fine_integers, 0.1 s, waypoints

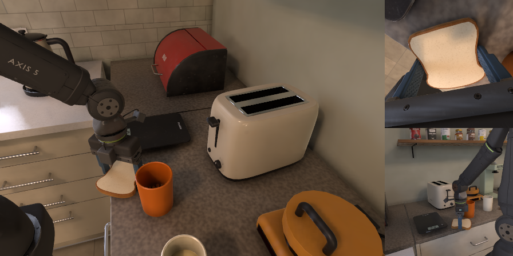R 309 85 16, 1 0 -100, 84 -55 0, 89. Camera 368 -362 471, 23 77 -59, 96 -28 1
30855,8501,1598,27642,14927,89,8915

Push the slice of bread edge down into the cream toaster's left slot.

30167,8137,1601,29191,11572,24,8900
